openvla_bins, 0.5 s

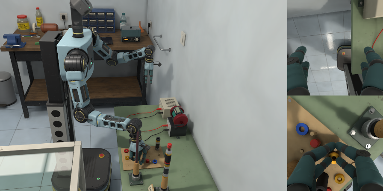R -24 360 1397, 11 91 39, -65 36 -67, 0, tips 19 -5 131, 19 7 131, -19 9 131, -19 -15 131. L 34 -134 1922, -5 85 52, 4 52 -85, 112, tips 19 66 131, 19 -66 131, -19 -66 131, -19 66 131. Base. Camera 1810, 5 -85 -52

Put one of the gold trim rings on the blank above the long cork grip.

117 74 141 128 128 128 0 128 128 128 128 128 128 128 128 128 128 128 128 128 128 128 128 128 128 255 128 128 128 128 128 128 128 128 128 128 128 128 128 128 128
